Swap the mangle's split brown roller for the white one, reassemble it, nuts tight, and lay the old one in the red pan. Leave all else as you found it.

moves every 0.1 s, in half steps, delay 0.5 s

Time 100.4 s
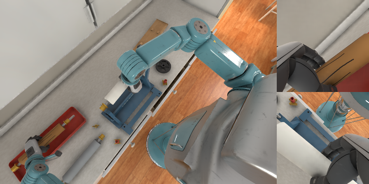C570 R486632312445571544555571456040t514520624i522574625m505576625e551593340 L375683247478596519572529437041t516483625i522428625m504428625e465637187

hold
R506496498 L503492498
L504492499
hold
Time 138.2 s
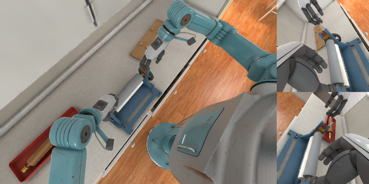C570 R518627329502600501415502447040t515519624i521574626m504575626e594612362 L476627276500600500471500404040t515480624i521426625m504426625e464598186

R503578488500538500500 L510578500499462498500
R500580490500538500500 L508582501500462500500
R499582493500540500500 L510582503501462502500
R499582493500538500500 L508582504501462502500
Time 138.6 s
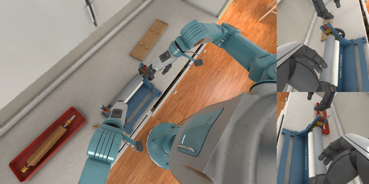C570 R524634321502600500404502473040t515519624i521574626m504575626e601616363 L486634272500600501498501400040t515480624i521426625m504426625e465598179

R499582493501538502500 L508582504500462500500
R499582493501538502500 L507584502500462500500e516552523
R500582490501540502500 L507582502500462500500
R499582493501540502500 L507582502500462500500
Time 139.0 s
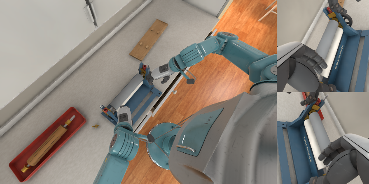C570 R525651318502600500400502501041t515519624i521574626m504575626e604625359 L488651272501600500526500403040t515480624i521426625m504426625e467606180

R499582493501538502500e501546462 L507582502500464500500
R501580494501536502500e498540461 L507580502500464503500
R500574497501536502500 L504572502500466503500
R500560500500528500500 L503558500500472500500
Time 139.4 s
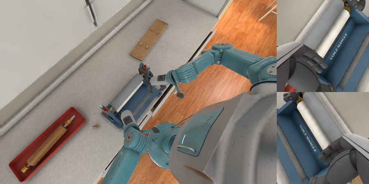C570 R525668317501600499404501529041t515519624i521574626m504575626e606635353 L490668273501600500551500414040t515480624i521426625m504426625e469618185

R500534500500516500500 L502534499
L500512500500496500500
R500502500
hold
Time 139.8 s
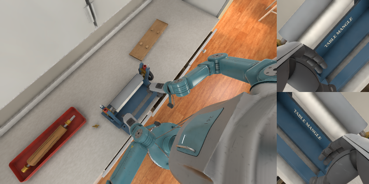C570 R525685315500600500416500554041t515519624i521574626m504575626e606645344 L491685273500600500572500431040t515480624i521426625m504426625e475630190

hold
hold
R498508501 L497508500
R498516501 L496516501
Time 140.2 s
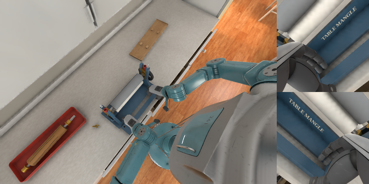C570 R525691315500600500422500562041t515519624i521574626m504575626e606649339 L491691273500600500578500438040t515480624i521426625m504426625e478636192

R500520500 L498520501
R500518500t500503500i500496500m500497500 L501518502t500497500i500502500m500503500
R500512500t500505500i500494500m500494500 L500512500t500495500i500504500m500505500
R500506500t500505500i500494500 L500508500t500495500m500505500
R500504500t500505500i500493500m500495500 Lt500495500i500504500m500505500
Rt500504500i500494500m500494500 Lt500496500i500504500m500505500
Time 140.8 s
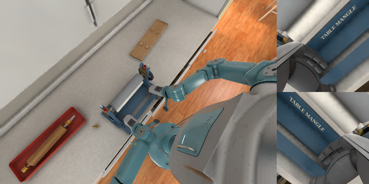C570 R524693315500600500422500562041t515519624i521574626m504575626e606650339 L491693273500600500578500438040t515480624i521426625m504426625e479636192

Rt500504500i500493500 L500500500t500496500i500504500m500505500
Rt500499500i500497499m500499500 Lt500501500i500504500m500501500
Rt501508498i500492497m501497498 Li500504501
Rt502518495i499488496m501495498 Lt501494499i500501500m500503499
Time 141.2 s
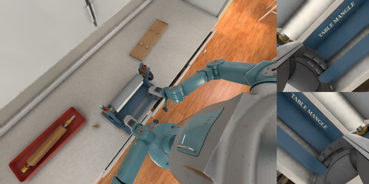C570 R524696315500600500422500562031t515523624i521569626m504570626e607650338 L491696273500600500578500438032t515476624i521429625m504430625e479637192

Rt502524492i499484495m500493497 Lt502484496i499506498m500506498
R500496500 L500498500t502476493i499511496m500508497
R500492500t502523493i499484495m500493498 L500492500t502476492i499513496m501509497e494492502
R498474501 L500474500t502476492i500513495e490486503
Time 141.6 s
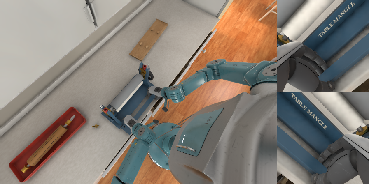C570 R524696315500600500422500562025t515525625i521565626m504566626e607650338 L491696274500600500578500438026t515474625i521433625m504434626e479637192

R498448501m501493497 L498448501m501510496e485480504
R498420501 L498422501e481474505
R497396502 L497398502e476466508
R494386502 L495384504501500502500e474460515
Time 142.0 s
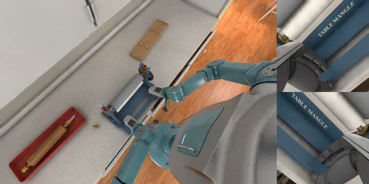C570 R525696315500600500422500562023t515527624i521564626m504565625e607650338 L491696273500600500578500438023t515472624i521435625m504434626e479637192

R492384503503500500500 L494382505e473458521
R494386505 L495386504e476458524
R494386505 L495386504e477454528
R494388505500500500500e435428540 L495390504e479452532
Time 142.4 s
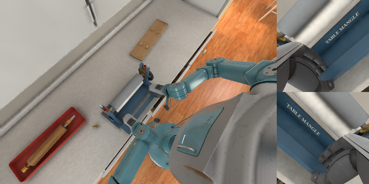C570 R524684315500600500422500562022t515527624i520564626m504565625e605649340 L491684274500600500578500438023t515472624i521435625m505434625e477634192

R494394502e440382567 L495396504e475444532
R492400509e452364568 L492402509e474424528
R484408515500500500500e467374551 L482408516501500502500e473402521
R468418525e481386538 L468418525e479402512
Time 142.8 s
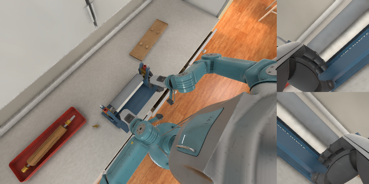C570 R523660316499600501422499562023t515527624i520564626m504565625e595643344 L490660274500600501578501438023t515472624i521435625m505434625e471625196

R450436539e492396529 L451436538e489432511
R435456550e500408520 L437454552e494464515
R429476558e499440511 L429474558501500502500e499484518
R433492554500500503500e496474501 L435492553e501494517
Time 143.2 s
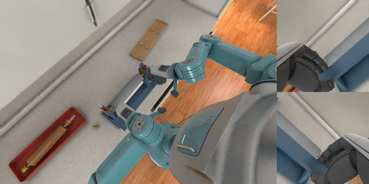C570 R521639318499600501422499562022t515527624i520564626m504565625e583623354 L488639276500600501578501438023t515472624i521435625m505434625e467613202

R457522533e499506498 L457522533
R483536514 L481538515
R497530502501500502500 L497530502
L500510500
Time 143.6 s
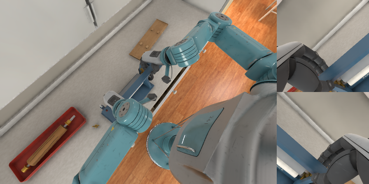C570 R510628326499600501422499562022t515527624i520564626m504565625e581601360 L477627285499600501578501438023t515472624i521435625m505434625e464598205

R500500500
hold
hold
R500498500 L502498499
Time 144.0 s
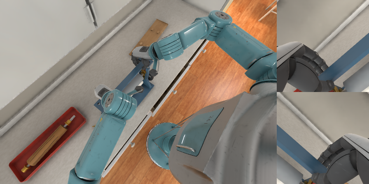C570 R503632333499600501422498562022t515527624i520564626m504565625e580600360 L469632291499600501578502438023t515472624i521435625m505434625e464599207

R500500500 L502500499
R501502502 L503502500
R501504502 L503504500
R500504500 L503504500
R502502499 L502502499
R502502499 L500502500
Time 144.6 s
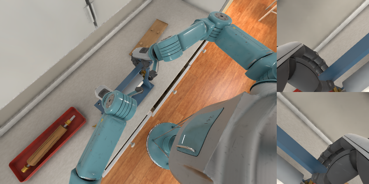C570 R502633333498600501422498562022t515527624i520564626m504565625e581601360 L469633291498600501578502438023t515472624i521435625m505434625e464600207

hold
L500500500
hold
hold
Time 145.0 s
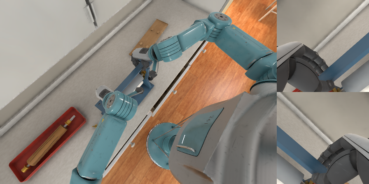C570 R502634333498600501422498562022t514527624i520564626m504565625e581602360 L469634291498600501578502438023t515472624i521435625m505434625e464601207

hold
R502500499499498498500 L502498499
R502502499 L502500499499498498500
R500506500 L502506499
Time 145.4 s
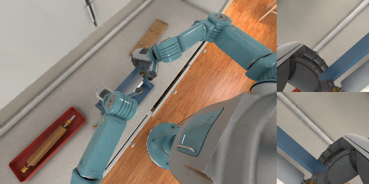C570 R502635333498600501422498562022t514527624i520564626m504565625e581602360 L469635291498600501578502438023t515472624i521435625m505434625e464602207

R500512500 L502510499
R500516497 L502516499
R500518497 L502518499
R502518499 L502520499
R500520500t503518495i500488496m500495499 L502520499t502482495i499510497m500507498
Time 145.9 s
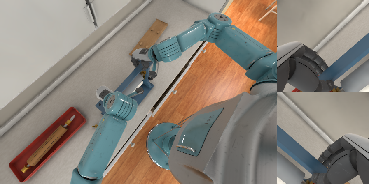C570 R502636333499600501421499561022t515527624i520564626m504565625e581602360 L469635291499600501579502438023t515472624i521435625m505434625e464602207

R500512500t501506499i500496499m500498500 L502514499t501494499i500503499m500503499
Rt500499500i500501500m500501500 Lt500501500i500499500m500499500
R502500499t500499500i500501500 Lt500501500i500499500m500499500
Rt500499500i500502500m500502500 Lt500502500i500499500m500499500
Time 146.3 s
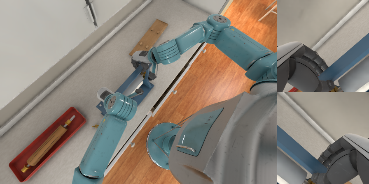C570 R502639333499600501421499561022t515527624i520564626m504565625e582604360 L469639291499600501579501439023t515472624i521435625m505434625e465604207

Rt500498500i500502500m500502500 L500500500t500502500i500498500m500498500
Rt500495500i500507500m500506500 Lt500506500i500494500m500494499
Rt500495500 Li500494500
Rt500497500m500504500 Li500497500
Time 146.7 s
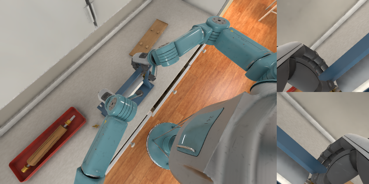C570 R502642333499600501421498561025t515526624i520565626m504566626e582606360 L469642291499600501579501439025t515473624i521433625m504433626e465605206

Rm500502500 Lm500499500
hold
hold
R500498500t501500500 L500498500
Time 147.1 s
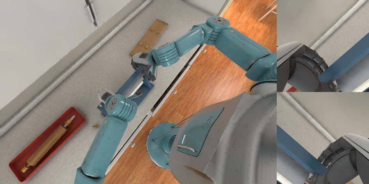C570 R502642333499600501421499561033t515522624i521571626m504570625e582606360 L469642291499600501579501439034t515477624i521428625m504428625e465605206

R500488500 L500488500
R500476500i501500499 L500476500
R500462500 L500462500
R500456500 L500456500
R500470500 L500468500
R500488500
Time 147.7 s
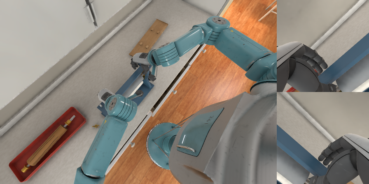C570 R502642333499600501421499561038t515520624i521573626m504573625e582606360 L469642291499600501579501439038t515480624i521427625m504426625e465605206

hold
hold
Lt500501500i499498501m500501500
Lt500508501i499490502m500509496
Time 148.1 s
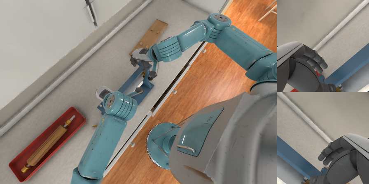C570 R502634333499600501421498561038t515520624i521573625m504573625e581603360 L469634291499600501579501439038t515480624i521427625m504426625e464602207

Lt500519501i497479501m500522480
Lt500527499i495476499m501528461
Lt500524498i495479497m502519457
Li497488497
Lm501501491
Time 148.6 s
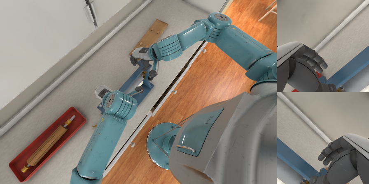C570 R502634333499600501421499561038t515520624i521573625m504573625e581602360 L469633291499600501579501439039t515480624i521425626m504427625e464601208

Lt500502499m500500496
hold
Rt500499500i500502501m500499500
Rt500493501i499510502m500490495
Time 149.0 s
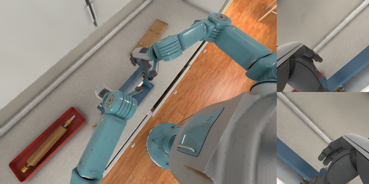C570 R502634333499600501421499561038t515520624i521573625m504573625e581602360 L469633291499600501579501439067t515509624i516397625m506457581e464601208

Rt499481501i496521501m501475477
Rt500473500i495525499m501474462
Rt500475498i498521497m499483461
Ri498512497m501494474
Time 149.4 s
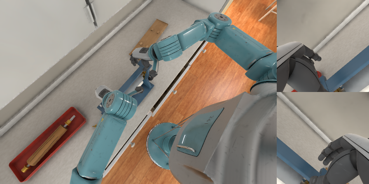C570 R502634333499600501421499561038t515520624i521573625m504573625e581602360 L469633291499600501579501439071t515512623i515394624m506457574e464601208

Ri497505498m501500489
Rm501500495
Rm500500497
hold
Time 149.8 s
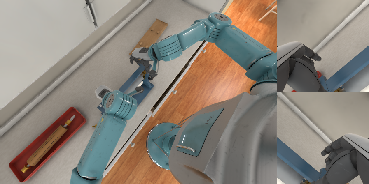C570 R502634333499600501421499561060t515497625i519598626m505546594e581602360 L469633291499600501579501439072t515512623i515394624m506457574e464601208

hold
hold
hold
hold
hold
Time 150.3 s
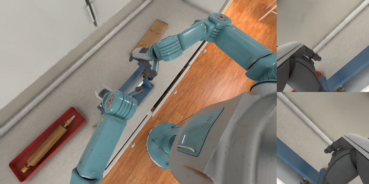C570 R502634333499600501421499561072t515488623i515605624m506544575e581602360 L469633291499600501579501439072t515512623i515394624m506457574e464601208

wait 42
R509492528500486500500t500505501i500499500e532488515 L476492483500508500500t500496501i500501500
R517486555500470500500t500511501i500494501 L450486465500514500500t500487502i499506502
R521480570500462500500t500516501i500489501 L437480458500516500500t500483502i500511502
R523482568500462500500t500514500i500490500 L440484458500516500500t500485501i500515501e497484434
R520488565500462500500t500512500i500493499 L442490461500518500500t500489500
R518496559500462500500t500513500i500492499 L447500465500518500500t500489499i500509499
R515508552500462500500t500514500i500489500 L454512470500516500500t500487500i500511500
R513520546500462500500t500512500i500488500 L462524474500516500500t500487500i500512500
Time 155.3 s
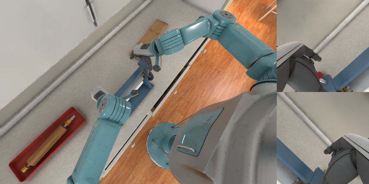C570 R504632338499600501415499553064t515493624i515600625m506544574e587600363 L464632287499600501576501435066t515508624i515396624m506457574e464600202

R511534537502462499500t500508500i500488500 L468540479500516500500i500512500
R509546531502464499500t500501500i500493500 L475552484500516500500t500501500i500502500
R507558522500464500500t500501500i500494500 L482566486499516498500t500497499i500505499m500500499
R505566516500462500500t500499500i500498500 L487572490500518500500t500498500i500504500m500500501
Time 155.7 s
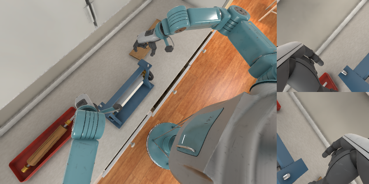C570 R508630352499600500404499528041t515510624i515588625m506544574e600599366 L452630279499600501567501426041t515490624i515412625m506457574e464598189

R505570514500462500500t500505499i500494499m500500499 L487576493500518500500t500499500i500503500m500499500
R504572512500462500500t501500500i500499500m501500500e492524493 L487576493500516500500t501495499i501506499m500500498
R503574510500462500500t500504499i500495499m500500499e487524493 L488576491500516500500t501500500i500501500m500500501
R503574510502462499500t500500501i499500500m500500501 L488576491500516500500t500497500i500503500m501500500
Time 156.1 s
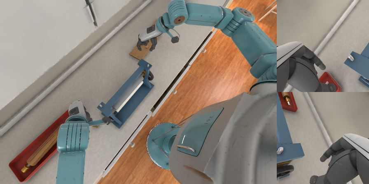C570 R511636360499600500400499501022t515522624i515574626m506544574e606602367 L446637275499600501558501418023t515479625i515425625m506457574e465601182

R503574510502462499500t500502500i500497500m499500500 L488576491500516500500t499501501i499499501m500500501
R501572512501462502500t500499500i500502500m500500501 L488574491500516500500t500498500i500502500
R504574512500462500500t500499500i500501500 L488576491500516500500t500501500i500499500e505518506
R506574511502462499500 L489574493500516500500
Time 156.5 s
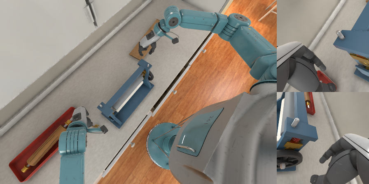C570 R512651363499600499403499474018t515523624i515570625m506544574e606608366 L443653273500600500547500412020t515477624i516429625m506456573e467607180

R503572510503462500500 L491568495500516500500
R502572509501462502500 L494564495500514500500
R501568507500464500500 L496556498500512500500
R501562504502466499500 L499546498500510500500
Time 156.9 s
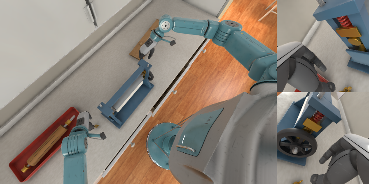C570 R512666365500600499414499449017t515524624i515569625m506543574e600614363 L440669271500600500536500407017t515476624i515430625m506457574e468612179

R501540502502478499500 L500528500500508500500
R501516502 L500512500
L500502500
R501500502
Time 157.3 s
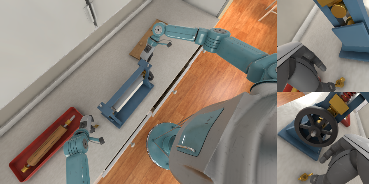C570 R513681368499600499431499428019t515523624i515570625m506543574e590620358 L438683270500600500525500403018t515476624i516430625m506457574e469617182

hold
hold
R500512500 L500510500
R500524500 L502522499500498500500
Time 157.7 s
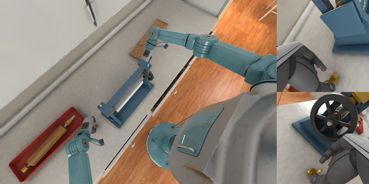C570 R513690368500600499444499417019t515523624i515570625m506543574e579622353 L438690269500600500520500402018t515476624i516430625m506457574e470620184

R500528500 L502528499
R498524501t500503500i500498500 L499526498t500497500i499502500
R500516500t500505500i500496500 L500516500t500495500i499504500
R500508500 L500508500i500505500
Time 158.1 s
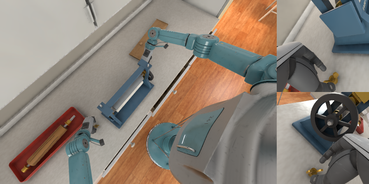C570 R513690368500600500444500417019t515523624i515570625m506543574e579622353 L438690270500600500520500402018t515476624i516430625m506457574e470620184

Rt500504500i500496500 L500502500t500496500i500505500
Rt500504500i500496500 Lt500496500i500505500
Rt500504500i500496500 Lt500496500i500505500
Rt500504500i500495500 Lt500496500i501506500
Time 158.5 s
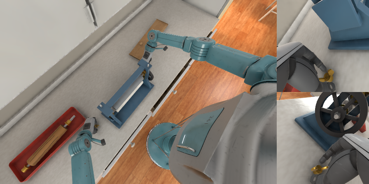C570 R513696368500600500444500417017t515525624i515569625m506543574e575623350 L438696269500600500521500402017t515475624i515430625m506457574e471622185

Rt500504500i500495500 Lt500496500i501506500
Rt500504500i500495500 Lt500499499i500503499
Rt500501500i500498500 Lt500495498i500506498m500500499
Rt500505498i501495498m500500499 Lt501491497i501509497m500500497
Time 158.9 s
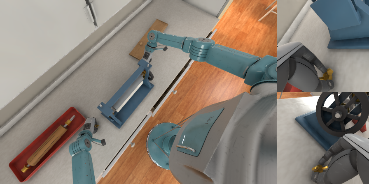C570 R513696368500600500444500417010t515529624i515565625m506543574e574623349 L438696269500600500521500402009t515470624i515436626m506457574e471623186

R501500502t501509497i502491497m500500497 L500498500t501489497i502509497
R500494500t501510497i502490497 L500494500t501491498m500500497
R500478500500502500500i501490497m500500497 L500480500t501495499i501505499m500500497
R500456500500506500500t500507498i500493498m500500497 L500460500501502502500t500496499i500504499m500500497
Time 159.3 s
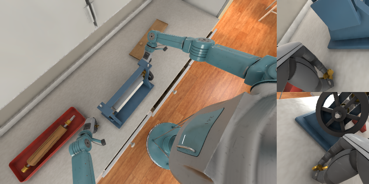C570 R513696368500600500444500417006t515532625i515562626m506543574e574623349 L438696269500600500521500402006t515469624i515439626m506457574e471623186

R500430500500512500500t500504499i500496499m500500497e562480543 L500436500m500500497
R500408497500518500500m500500497e568470546 L502414503500504500500
R502396496500522500500m500500497e565464541 L504400505499506498500t501495499
R501390494498524501500t500506498i501494498e554460534 L504396505499506498500
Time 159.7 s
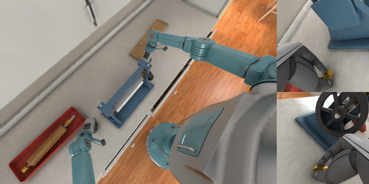C570 R513695368500600500443500418004t515533624i516560625m506544572e575623350 L438695269501600500521500402005t515468624i516440625m506456570e471622185

R499390493498524501500t500507498i501493498m500500498 L505398504500506500500
R499392493498522501500t500508498i501492498m500501498 L505396504500506500500e489456493
R499392496500522500500t501509498m500500497 L506396505500506500500e490456497
R499392496500524500500t501510497i501491497m500501497 L505398506500506500500e491460502
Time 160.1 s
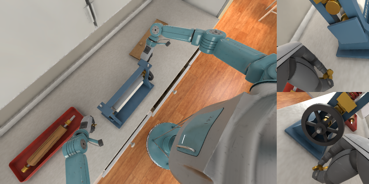C570 R513679368501600500435501424005t515533624i515561626m506544568e587619357 L438681270500600500518500402006t515468624i516439626m506456567e469617182

R499394493499524498500t501508498 L506398505e492466503
R500400487497522500500t501507498i501492497 L505398504499506498500e492464509
R500410477498522501500t501508498 L511404507499506498500e493464511
R501428462500524500500t501505499i501495499 L519416518500506500500
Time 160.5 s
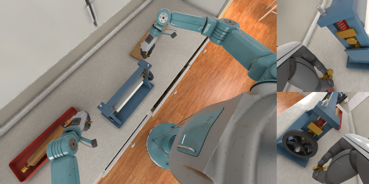C570 R513657367500600500423500436005t515533624i515560626m506545565e597611363 L440659270500600500514500401006t516468624i516439626m506456567e467609180

R500450442500524500500m500499501 L535436529500506500500
R500470419500524500500m500499502 L550460542500506500500
R500488409500522500500t500507498i501493498m500500501 L562482550500506500500
R502502408497522500500t500508497i501492497 L565500554
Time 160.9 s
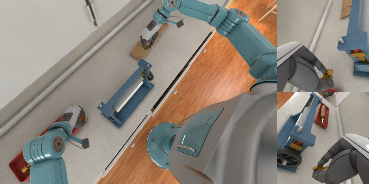C570 R513635364500600500414500449005t515533624i516560625m506545563e600602366 L441637271500600500510500401006t516468624i516439626m506456567e466601180

R501520426497520500500t500509497i501491497m500501499 L553520542502504499500
R500540457498518501500t501510497i501490497 L528540523502504499500
R499542483498514501500m500500499 L510540510500504500500
R499524496t501508498i501492497 L502524503
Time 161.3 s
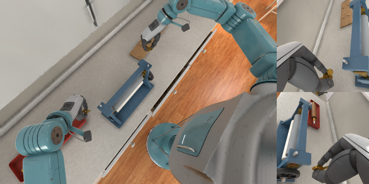C570 R513625351500600501406500465005t516533624i516561626m506544564e603597367 L449626278500600500506500400006t516468624i516439626m506456567e464596185

Rt501505499i501495498 L501508502
Rt501504499i501496499m500499501
Rm500499502 L499500498
Rt500504499m500499503
